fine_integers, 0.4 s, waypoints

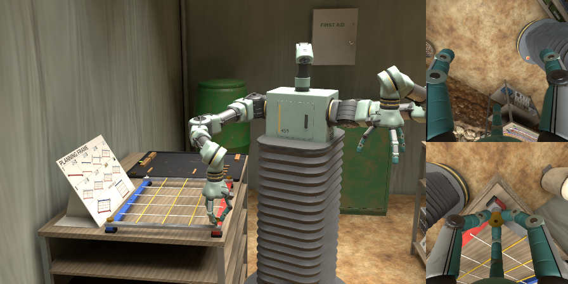R 608 -105 70, 0 0 -100, 59 -81 0, 20, tips 0 -19 146, 15 7 146, -16 8 145. L 383 417 327, 0 0 -100, 0 -100 0, 142, tips 0 82 147, 71 -41 147, -71 -41 147. Base. Camera 1870 638 743, -83 -49 -26, -51 86 -2
60790,-10464,7020,-29864,-9697,31,2038,0,-1940,14566,1536,741,14555,-1613,825,14527,38253,41712,32706,31396,12,-31,14210,0,8200,14657,7107,-4106,14653,-7107,-4104,14654,0,0,0

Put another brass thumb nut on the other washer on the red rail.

60838,-10344,6043,-23618,-20742,-45,568,0,252,13370,-544,-843,13076,464,-664,13145,38245,41705,32721,31411,10,-32,14210,0,8201,14657,7108,-4107,14653,-7107,-4104,14654,-2,-2,3
